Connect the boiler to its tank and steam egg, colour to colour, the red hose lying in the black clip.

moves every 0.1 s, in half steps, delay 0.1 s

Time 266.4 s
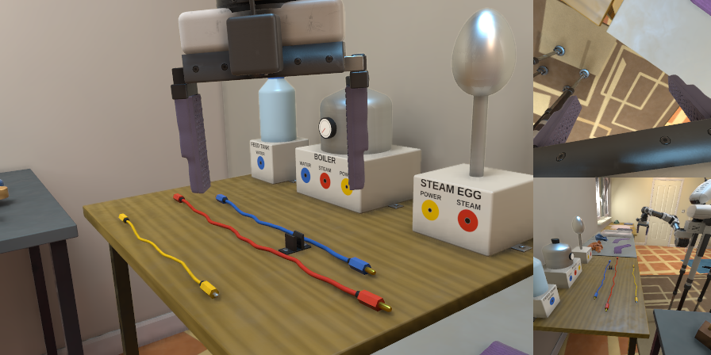C514 R502523339504600502598496482110e445488270

hold
B502502501
B506507502
B511514504
B517521506
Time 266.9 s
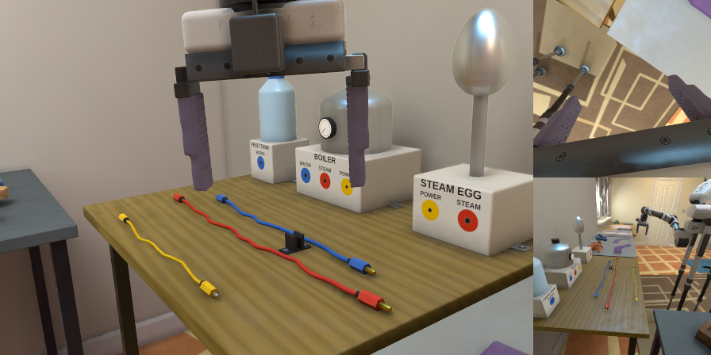C514 R503523341504600502598496482110e445488271

B522527508
B527533509
B530538511
B533541512
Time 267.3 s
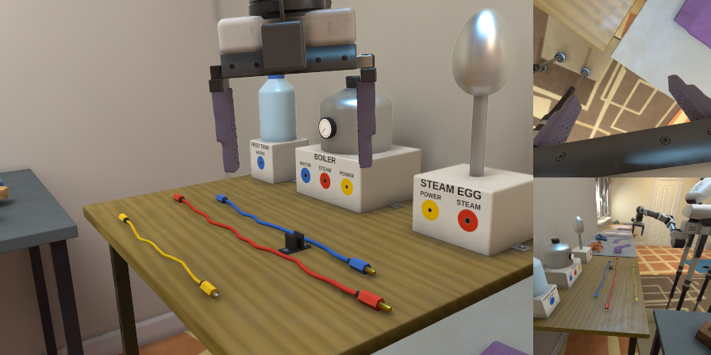C514 R508523359504600502599496485110e451488286

B534543512
B535543512
B534543512
B533541512
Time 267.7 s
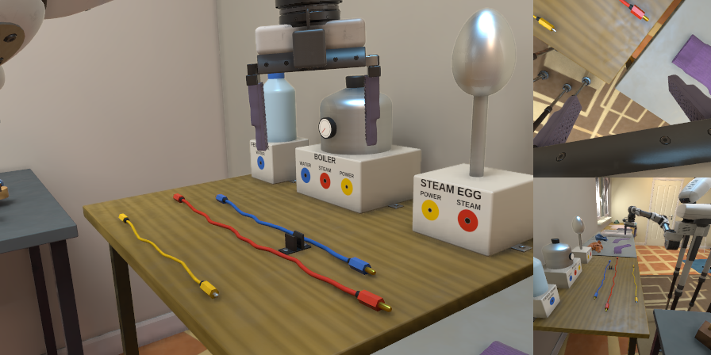C514 R515523386504600502599496488110e460488310

B530538511
B527533510
B523528509
B518522507
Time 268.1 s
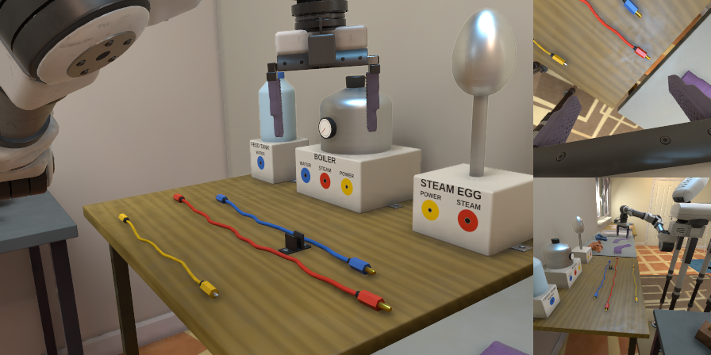C514 R520523409504600502600496491110e468488333

B513516505
B507509502
hold
hold
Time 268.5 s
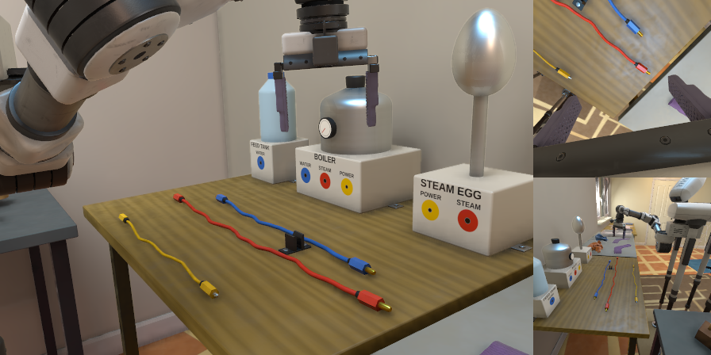C514 R521523419504600502600496492110e472488343

hold
hold
hold
R484516540504494500460
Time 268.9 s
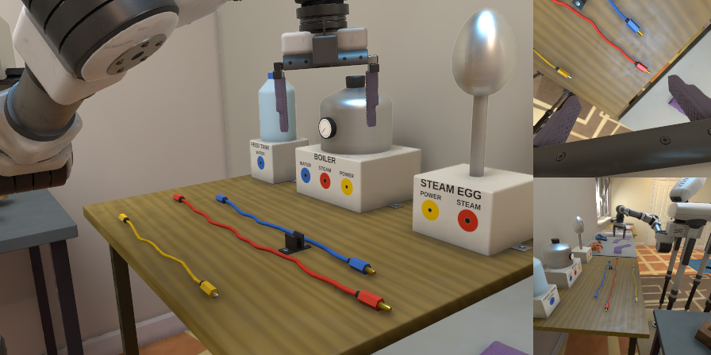C514 R521523418504600502600496492110e471488343

R467532578512490500460
R460544601514486501460
R460542601514486501460
R459542599513486502460
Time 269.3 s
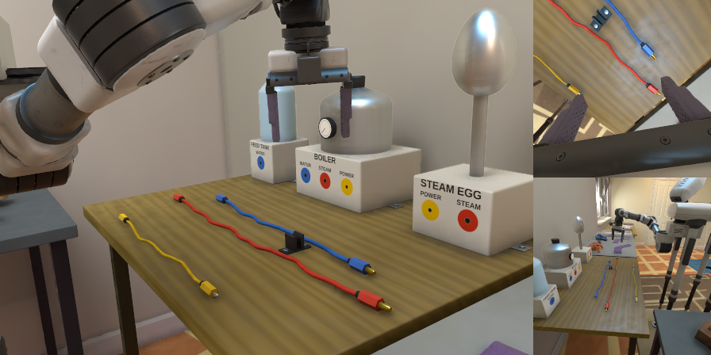C514 R515530433503600509600497499087e476490346

R458542597513486502460
R459542599514486501468
R459540599515486502500
R458540597515486502500
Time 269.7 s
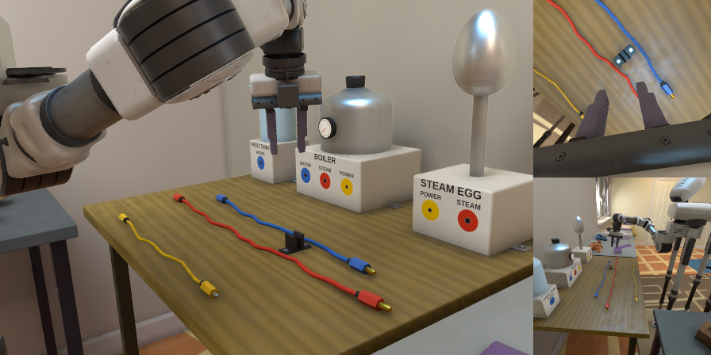C514 R507538454501598519600497509033e485494354

R458540597514486503500
R458542597514486503500
R459542599514486503500
R458540597514486503500
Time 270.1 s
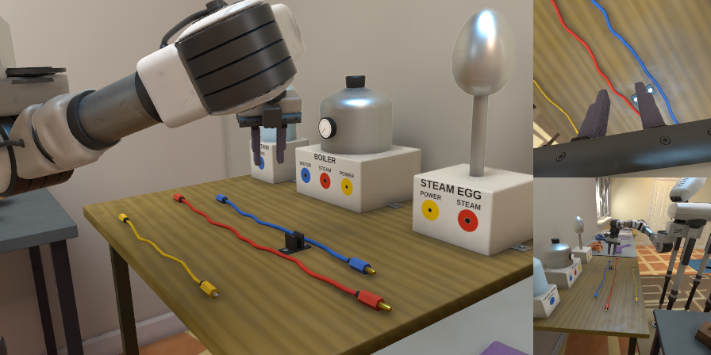C514 R498547473496596528598499519033e495499365

R458540597514486503500
R458540597514488503500
R460540596514488503500
R461538594514486503500
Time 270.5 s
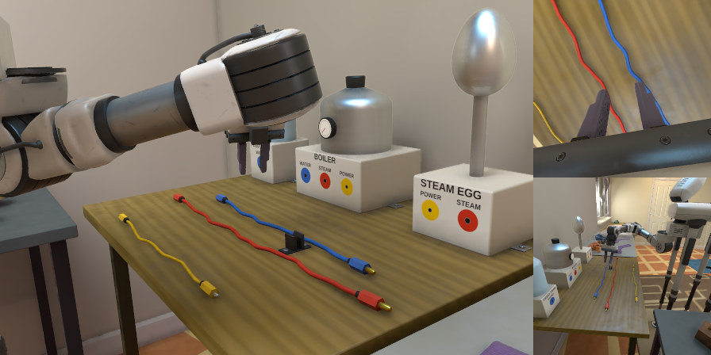C514 R489555494491593536596499528033e503504380

R462538588512486504500
R466536583512488504500
R467534581512490504500
R466532579512490504500
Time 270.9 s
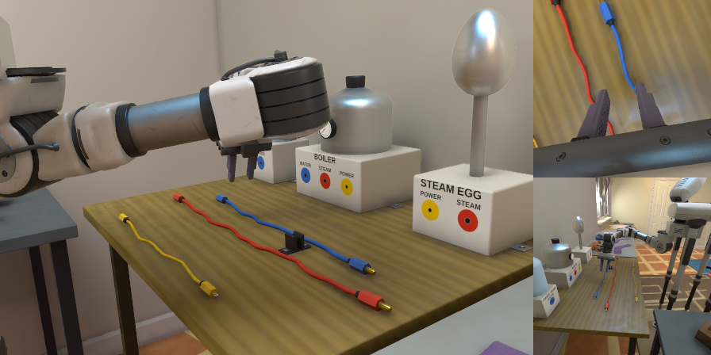C514 R482563512484589542593499537033e507511396

R465532577510488505500
R465534577510488505500
R466534579510490505500
R466532579510490505500
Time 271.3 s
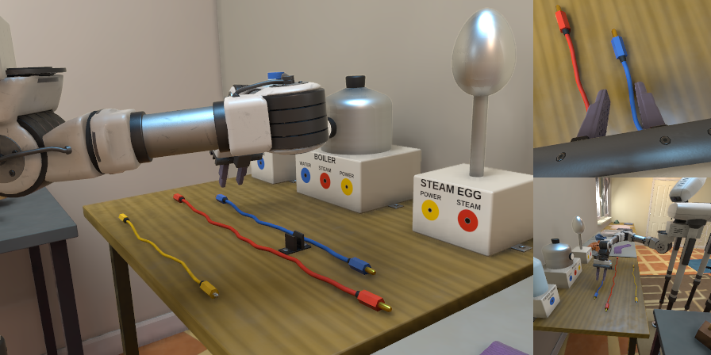C514 R474569528477585547590500545033e509518410

R467530573510490505500
R478520546507492503500
R491508517
hold
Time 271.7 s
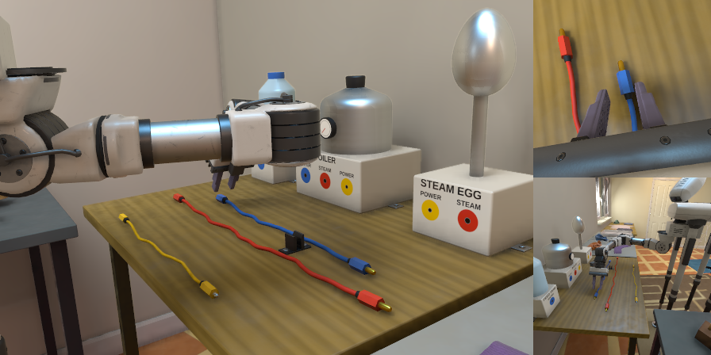C514 R469574540471582549587500550033e508525422

hold
hold
hold
R495520515500498500500
R490542530500494500500
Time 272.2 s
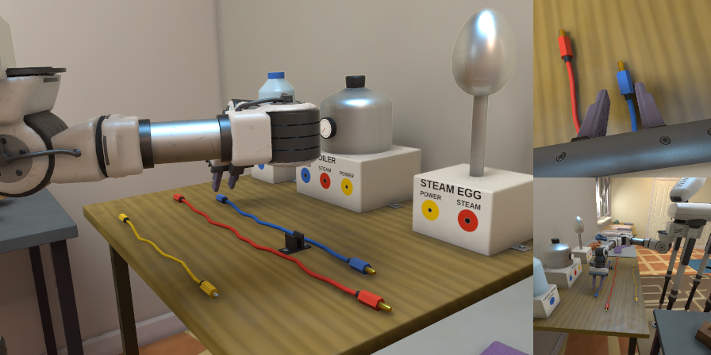C514 R469574540471582550587500550033e508525423

R490550527
R497538511
R500520500
hold
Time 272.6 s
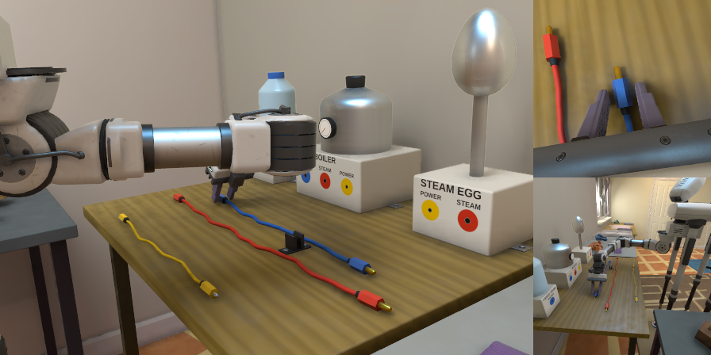C514 R467583544470582549585500552033e507530427

R500502500
R500500500500500500467
hold
hold
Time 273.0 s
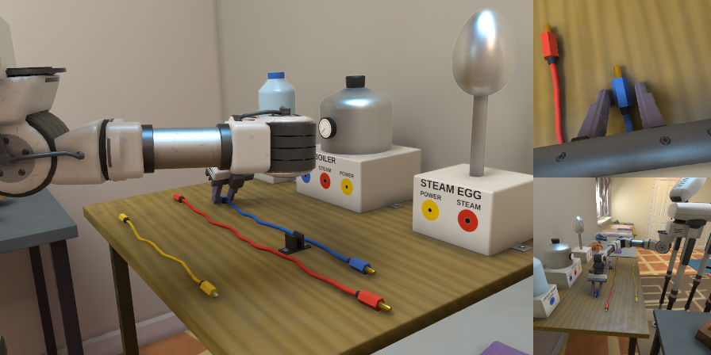C514 R467583544470582549585500552033e507531427

hold
hold
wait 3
R499468510
R498440524500502500500
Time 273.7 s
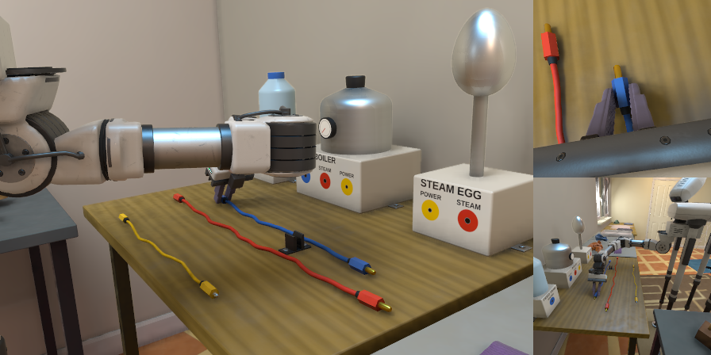C514 R467583544470582549585500552019e507531427

R492434556499506498500
R488448584500510500500
R484454601500510500500
R486458604502512499500
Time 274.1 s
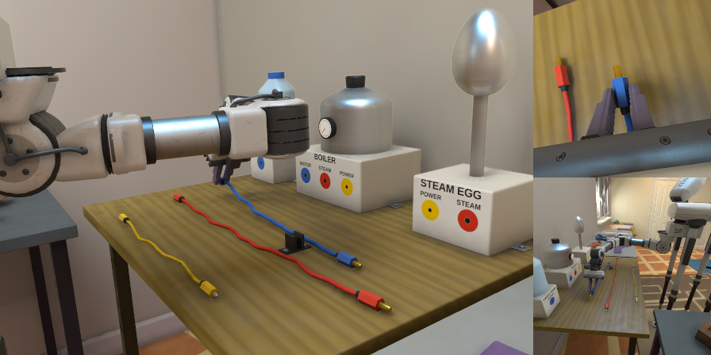C514 R466572554472582550587500549019e504524437

R486458604501516497500
R488462605502520499500
R495468596502528499500
R499474584502534499500
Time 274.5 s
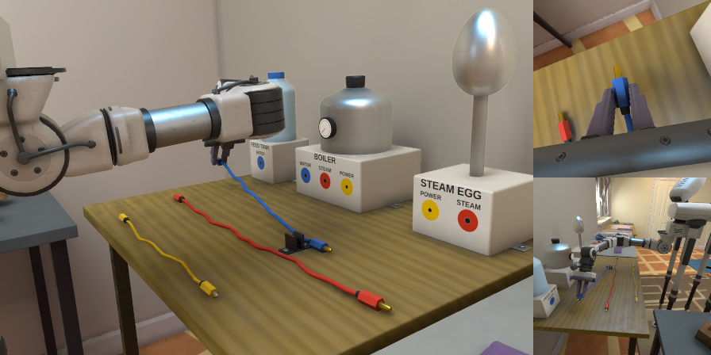C514 R463564575477583552592500540019e494519456

R506486564501540497500
R512496544502540499500
R518502529502540499500
R519506519500540500500
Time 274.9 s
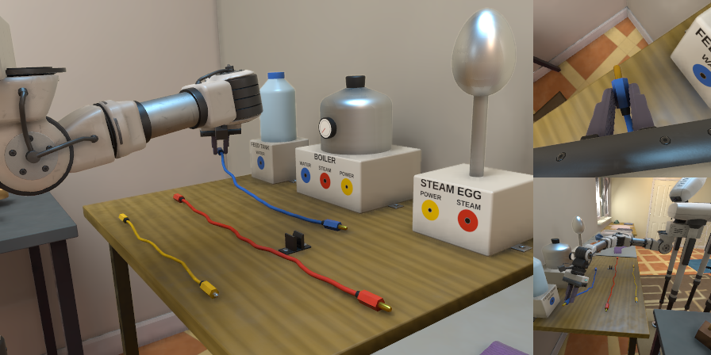C514 R463560589491582557599500515019e485514467

R517508513500540500500
R519510508499540498500
R520514502499538498500
R520514498500540500500
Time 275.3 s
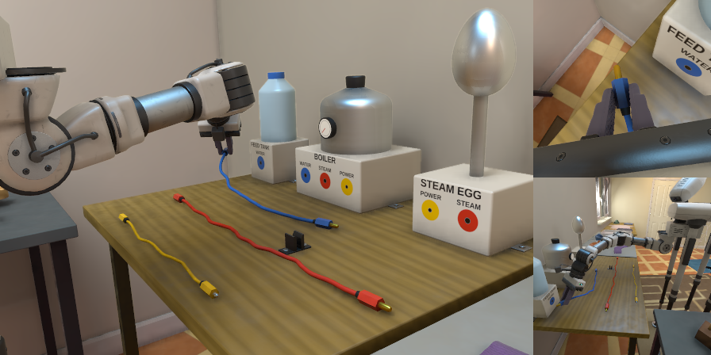C514 R467562592507582557599500487019e482511470

R520514495500540500500
R517514494500540500500
R521516492499540498500
R519516493500538500500
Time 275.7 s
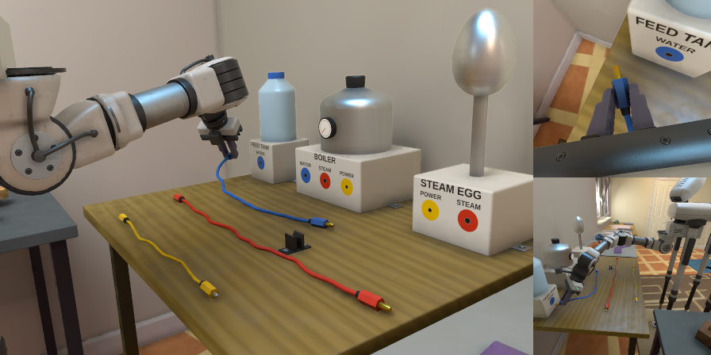C514 R471565592523582553592500460019e478509473

R519516493500538500500
R519516493500540500500
R518514491499540498500
R518514491499538498500
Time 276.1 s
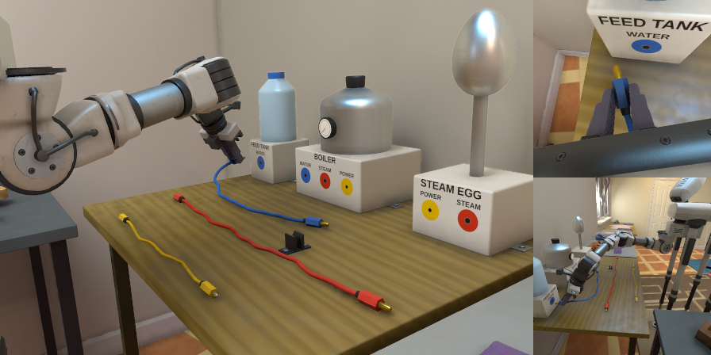C514 R475568590536582545578500437019e474509476

R520516490500538500500
R518516491500536500500
R510510494500524500500
hold
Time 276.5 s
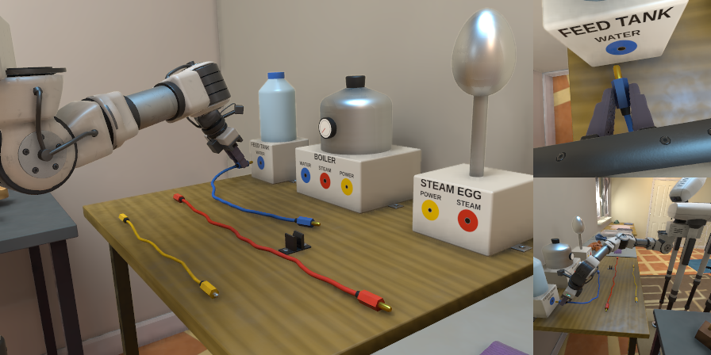C514 R479571589546582533558500419019e469511481

R500498500500502500500
hold
R500500500
hold
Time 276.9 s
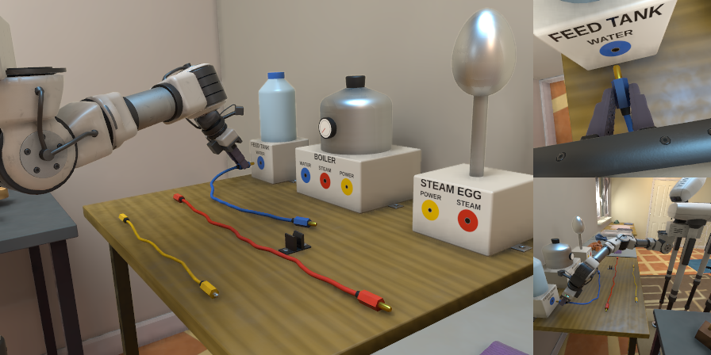C514 R479571588548582531554500416019e468512482

R512500504498502504500
R522498510496502505500
R523500512496502505500
R517500509
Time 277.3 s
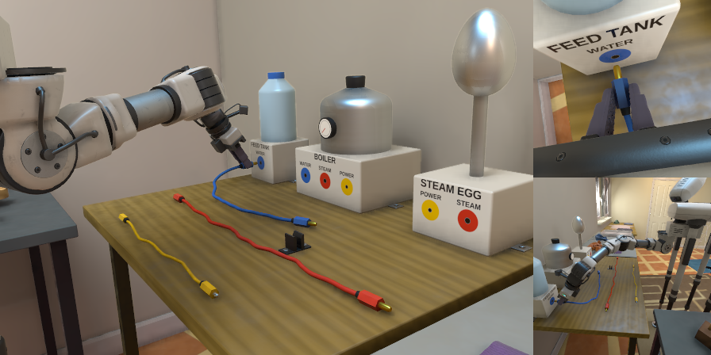C514 R482571590546584529553500416019e466513483

R512500509
R512498509
R519500512
R523500514
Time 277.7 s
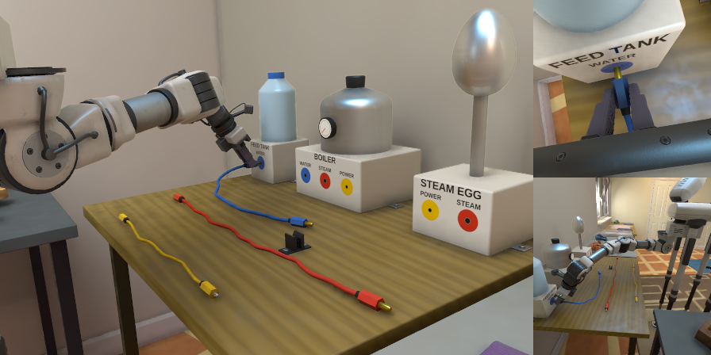C514 R485571591546584528553500415019e464515484

R526500517
R526500517
R522500513
hold
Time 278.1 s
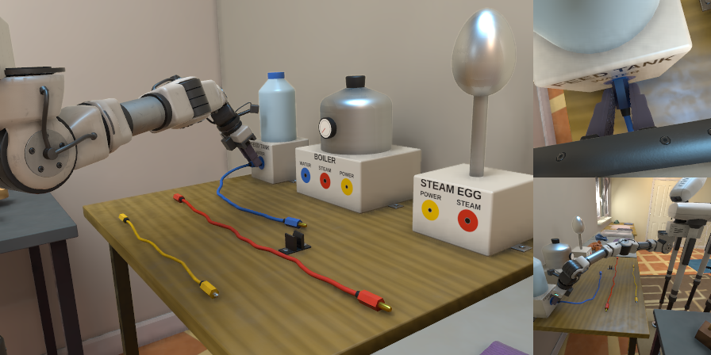C514 R488571594545585527553499415020e459518487

hold
hold
R507498503
R500498500
R497498499
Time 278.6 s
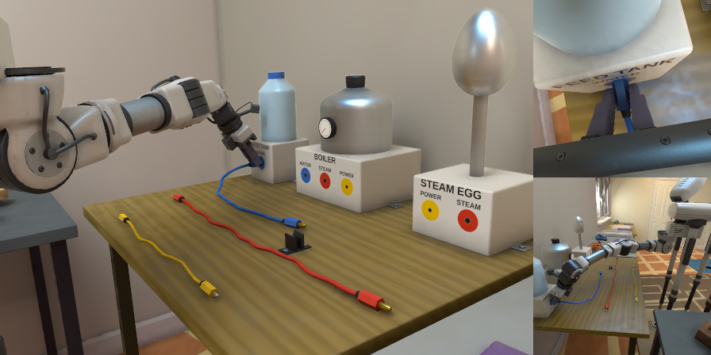C514 R489571594545585527553499415019e459518487

hold
R499498498502500499500
hold
hold
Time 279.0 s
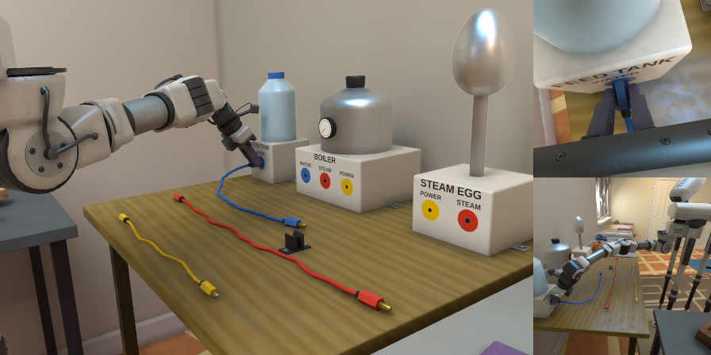C514 R489571594546584529553500415019e461517486

hold
R497498499500500500515
hold
hold
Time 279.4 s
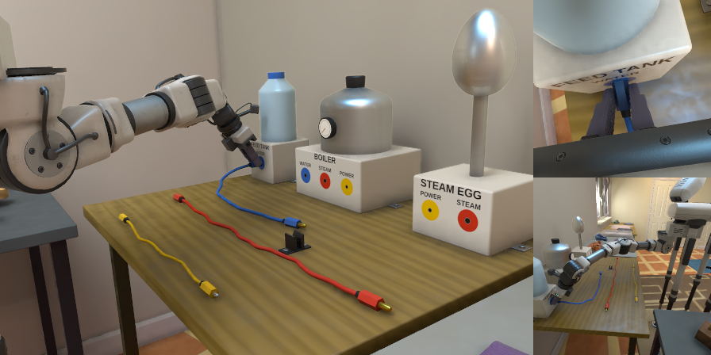C514 R489571594546584529554500416020e461517486

hold
R498496497
R487470487500502500500
R478444471500506500500
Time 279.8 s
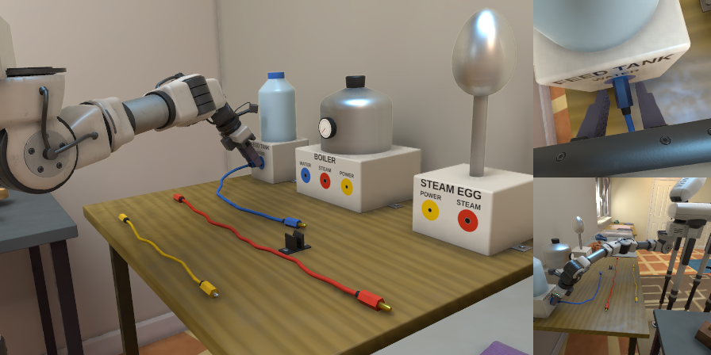C514 R488571593546584529554500416034e462516486

R488444442500518500500
R506466417500530500500
R523486402499538498500
R526494400497540499500
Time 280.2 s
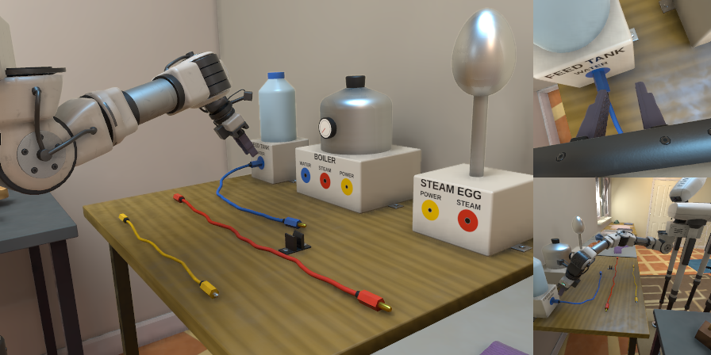C514 R487561580550584523541501409034e470507479

R528496399498540501500
R528496399500540500500
R528498399499540498500e535470453
R526498400499540498500
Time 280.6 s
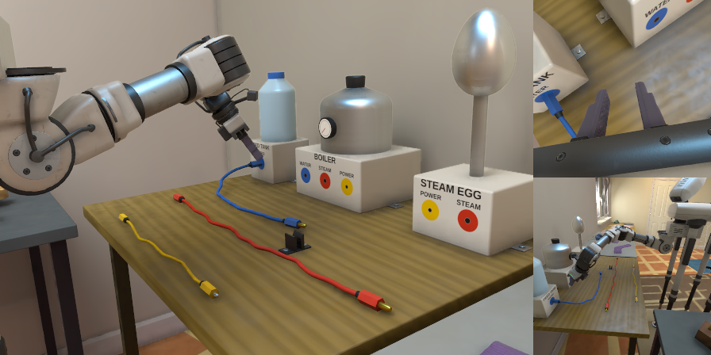C514 R492560560555583509515501401034e480500469

R526498400497540499500
R526500400498542501500
R526504400500542500500
R525506401499540498500
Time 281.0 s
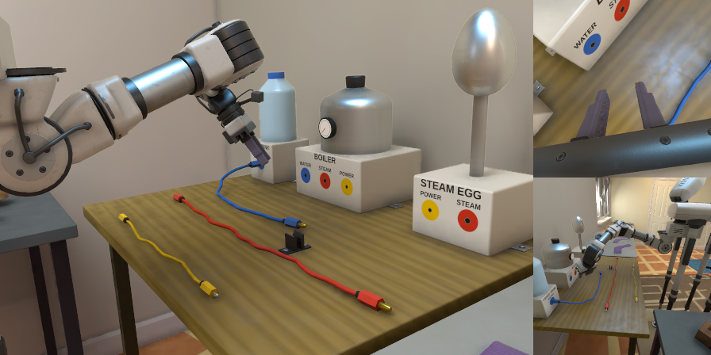C514 R498560540555583493486500401034e486495459

R524510399497540499500
R523516402497540499500
R522522405498538501500
R521528410500536500500
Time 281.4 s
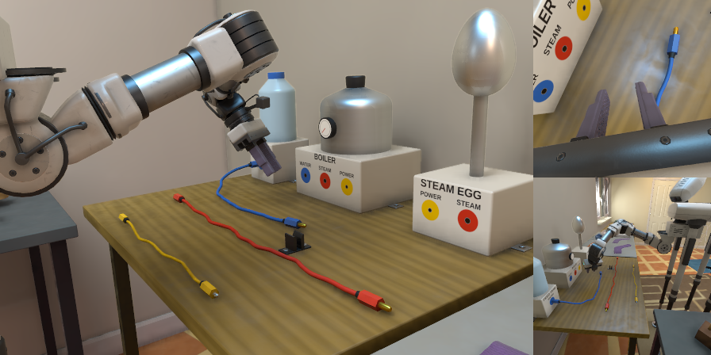C514 R502562520552582478460500408034e492493449

R519532411499536498500
R518536414497536499500
R518538414497534499500
R518536421498532501500
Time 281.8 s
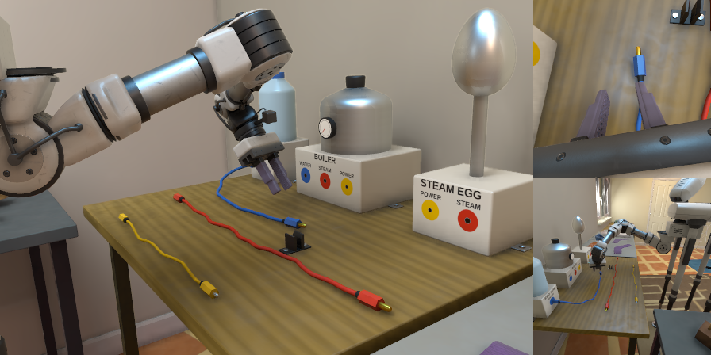C514 R507569502545582465438500421034e497494439

R511524449500522500500
R503510482
hold
hold
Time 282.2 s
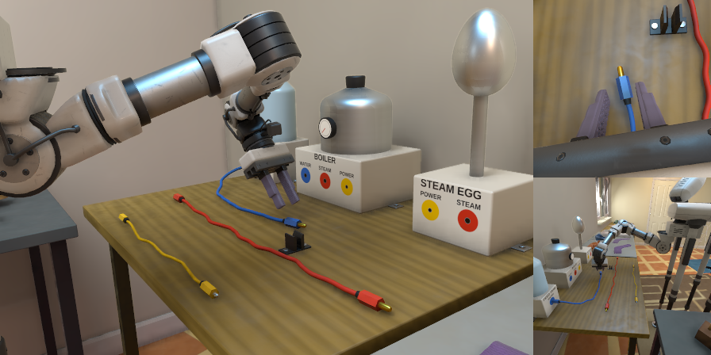C514 R509573493540582460429500430034e500495433

R508524493498496501500
R513548487498494501500
R512554488
R504540495
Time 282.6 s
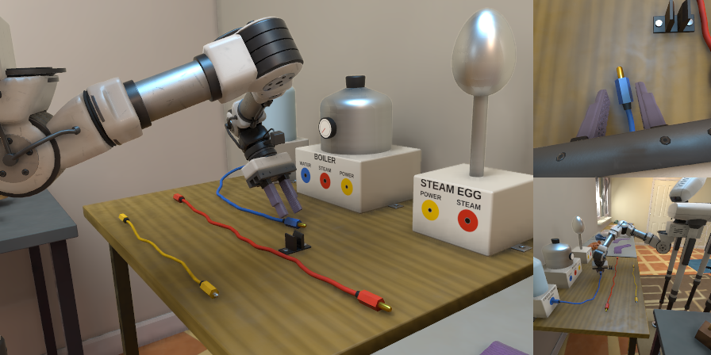C514 R510579492541582460431499428034e501497432

R499522498
hold
hold
R500500500500500500466
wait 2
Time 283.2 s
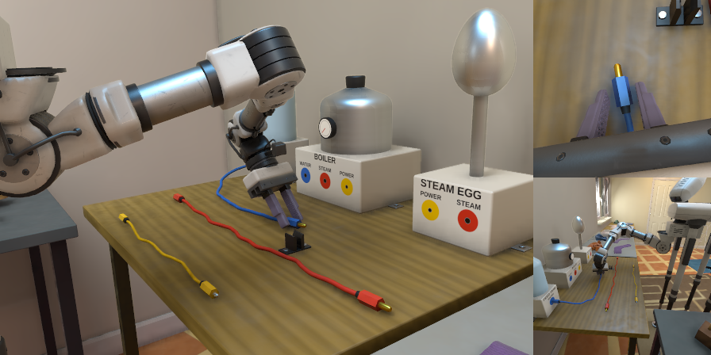C514 R510583491541582460431499428034e502500433

hold
hold
hold
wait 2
R500466507502494499500
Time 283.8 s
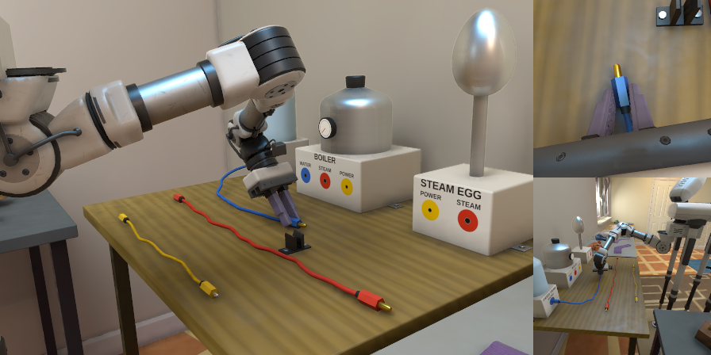C514 R510583491541582460431499428019e502500433

R500432516502488499500
R502422531500478500500
R502438543498468501500
R503452552500460500500
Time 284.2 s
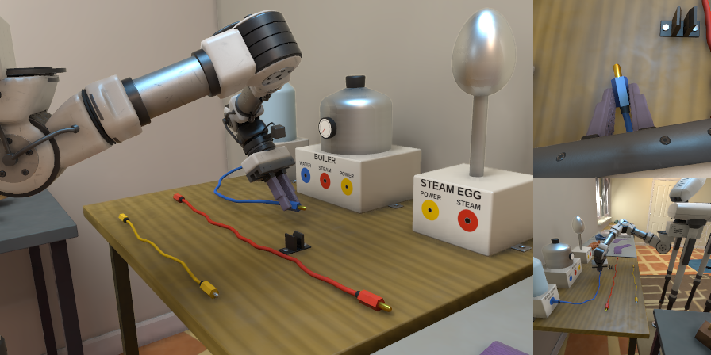C514 R511573494545582464437500422019e500494432

R502456555500458500500
R501464553501460502500e501504502
R500472554501460502500e507516500
R501484553500460500500
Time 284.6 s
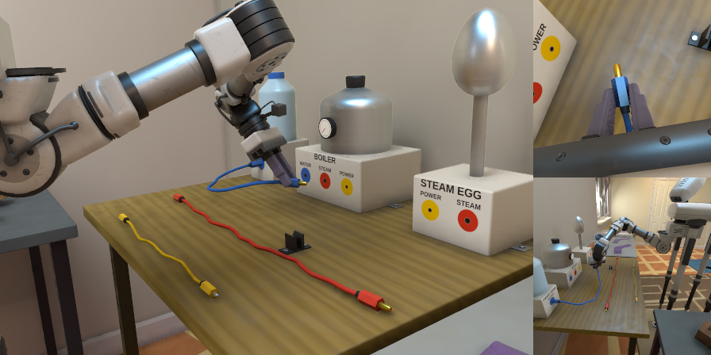C514 R511564505553582478461499408019e498491433

R500488554502460499500
R500494554502460499500e508524502
R500500554501458502500e513536499
R501506553501460502500
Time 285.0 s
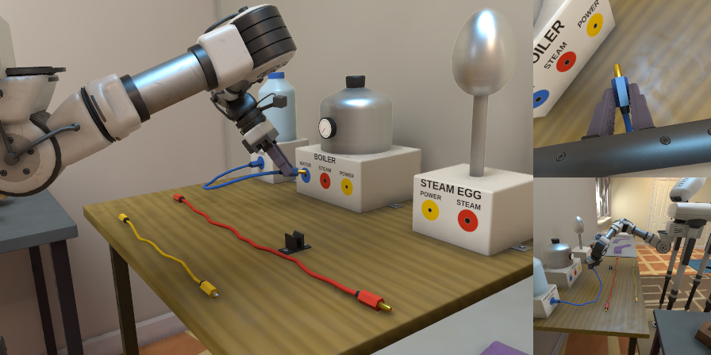C514 R511561516557582493489500401019e499494434

R500508554500460500500
R497512553500460500500
R497520553501458502500
R497528553503460501500
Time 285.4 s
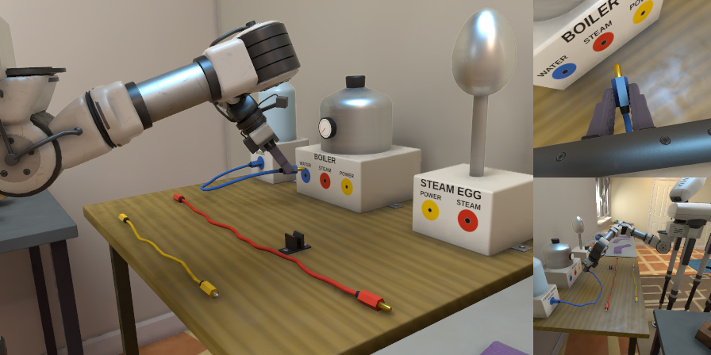C514 R510562527556582509517499402019e500498435

R496532551503460501500
R495534554500460500500
R497534549500462500500
R496522533500474500500
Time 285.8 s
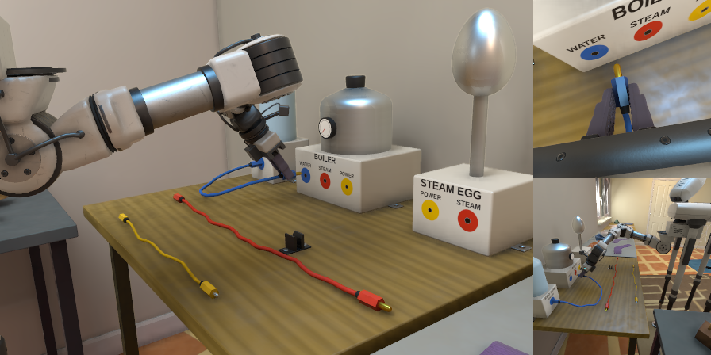C514 R510569538551583525545500410019e501503437

hold
hold
hold
hold
